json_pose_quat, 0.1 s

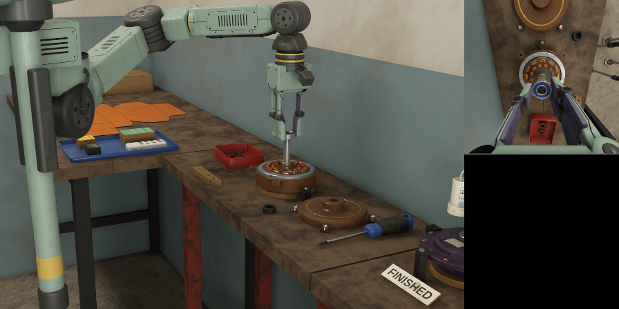R 662 -228 942, 0 0 -100, -93 36 0, 33. Base. Camera -400 -1068 1282, 69 66 -28, 69 -72 0
{"arm": {"position": [0.662, -0.228, 0.942], "rotation": [0.002, -0.565, 0.825, -0.001], "gripper": 0.033}, "base": [0.000, 0.000, 0.000]}

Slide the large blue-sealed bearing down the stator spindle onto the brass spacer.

{"arm": {"position": [0.662, -0.228, 0.939], "rotation": [0.001, -0.565, 0.825, 0.000], "gripper": 0.000}}
